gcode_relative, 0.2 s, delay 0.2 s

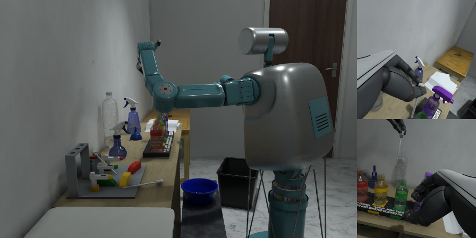R 515 42 950, -4 64 -77, 82 47 34, 32, tips 15 24 124, 21 70 125, 4 71 125. L 609 270 1117, 11 -75 -65, -98 -17 3, 0, tips 15 -36 124, 16 -57 126, 7 -45 62. Base. Camera -570 1292 1225, 68 -70 -21, -72 -70 -2

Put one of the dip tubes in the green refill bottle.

T2 G91 G1 X1.3 Y-10.4 Z-1.9 A-0.6 B-0.4 C-0.1 S0.0
